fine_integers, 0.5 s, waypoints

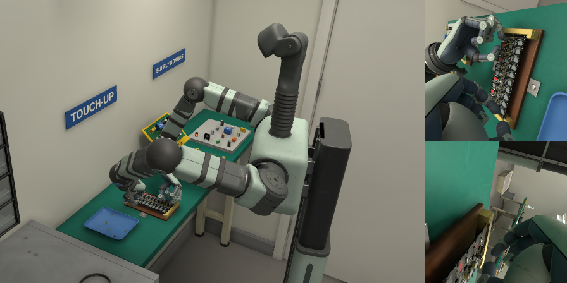R 402 -28 36, 18 77 -61, -97 23 1, 3, tips 15 28 91, 15 51 92, 5 36 62, -8 34 55. L 507 42 74, 35 -13 -93, 47 88 6, 4, tips 14 -27 90, 15 -52 92, 6 -36 62, -8 -34 55. Base. Camera 89 1257 1049, 11 -86 -49, -98 -18 8
40185,-2795,3607,-14441,18349,7139,254,1458,2834,9067,1520,5065,9223,526,3631,6226,-821,3357,5520,50697,4167,7360,6880,26797,-508,431,1445,-2707,9039,1519,-5177,9171,565,-3620,6183,-846,-3375,5535,0,0,0

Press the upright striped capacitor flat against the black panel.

40182,-2840,3832,-12064,21543,4985,364,1463,2753,9067,1517,5132,9224,521,3641,6156,-820,3356,5531,51841,6457,6305,2274,28403,344,478,1436,-2717,9038,1565,-5109,9173,565,-3623,6196,-845,-3374,5545,51,31,-2
